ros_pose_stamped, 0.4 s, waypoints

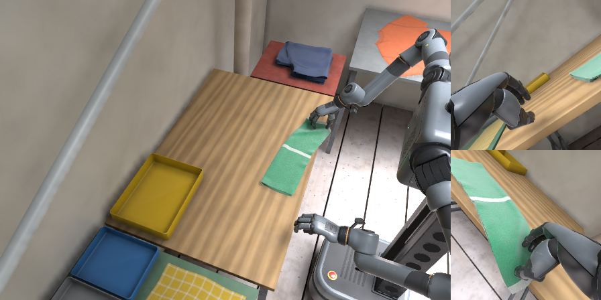R 441 -306 22, 0 7 -100, 93 36 2, 44, tips 17 16 124, 26 77 125, 6 77 124, -15 77 121. L 351 296 82, 65 3 -76, -76 -3 -65, 25, tips 17 -26 123, 25 -68 124, 6 -68 124, -14 -67 121. Base. Camera 326 991 1234, 29 -59 -75, -90 -43 0
right_pose: {position: {x: 0.4409, y: -0.3058, z: 0.0224}, orientation: {x: -0.565, y: -0.824, z: -0.029, w: 0.021}}
right_gripper: {position: 0.0443}
right_thumb: {thumb_x: 0.0170, thumb_y: 0.0161, thumb_z: 0.1242}
right_index: {index_x: 0.0263, index_y: 0.0769, index_z: 0.1248}
right_middle: {middle_x: 0.0056, middle_y: 0.0769, middle_z: 0.1239}
right_ring: {ring_x: -0.0153, ring_y: 0.0772, ring_z: 0.1207}
left_pose: {position: {x: 0.3514, y: 0.2964, z: 0.0816}, orientation: {x: -0.676, y: 0.652, z: -0.236, w: 0.251}}
left_gripper: {position: 0.0253}
left_thumb: {thumb_x: 0.0168, thumb_y: -0.0261, thumb_z: 0.1232}
left_index: {index_x: 0.0254, index_y: -0.0679, index_z: 0.1245}
left_middle: {middle_x: 0.0056, middle_y: -0.0679, middle_z: 0.1242}
left_ring: {ring_x: -0.0144, ring_y: -0.0674, ring_z: 0.1210}
base: {forward: 0.0000, left: 0.0000, turn_left: 0.000}

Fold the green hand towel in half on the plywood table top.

right_pose: {position: {x: 0.4189, y: -0.3017, z: 0.0211}, orientation: {x: -0.586, y: -0.810, z: -0.030, w: 0.020}}
right_gripper: {position: 0.0441}
right_thumb: {thumb_x: 0.0168, thumb_y: 0.0159, thumb_z: 0.1235}
right_index: {index_x: 0.0263, index_y: 0.0767, index_z: 0.1248}
right_middle: {middle_x: 0.0056, middle_y: 0.0770, middle_z: 0.1243}
right_ring: {ring_x: -0.0154, ring_y: 0.0772, ring_z: 0.1207}
left_gripper: {position: 0.0254}
left_thumb: {thumb_x: 0.0168, thumb_y: -0.0262, thumb_z: 0.1231}
left_index: {index_x: 0.0256, index_y: -0.0683, index_z: 0.1243}
left_middle: {middle_x: 0.0056, middle_y: -0.0683, middle_z: 0.1241}
left_ring: {ring_x: -0.0144, ring_y: -0.0670, ring_z: 0.1207}
base: {forward: 0.0000, left: 0.0000, turn_left: 0.001}
